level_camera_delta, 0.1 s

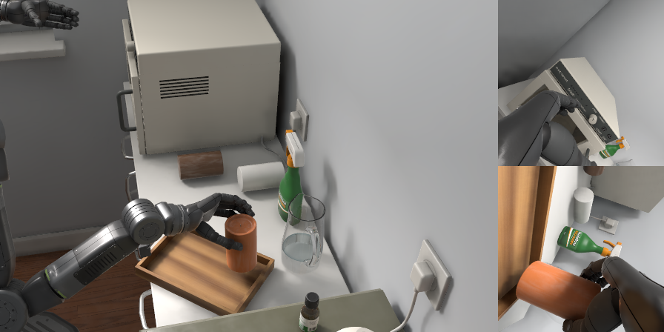R 11 895 898, 90 38 -20, 22 1 98, 60, tips 16 9 124, 21 84 125, 4 84 125, -13 83 122, -28 81 109. L -487 676 1457, 79 8 -61, -60 -14 -79, 96, tips 15 12 123, 21 -106 124, 4 -106 125, -13 -107 122, -28 -104 102. Camera 1027, 2 62 78, 100 -3 0

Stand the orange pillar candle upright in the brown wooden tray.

R502503496500501500485t499517498i500488499m500497500r500498500l500500500 L500500500
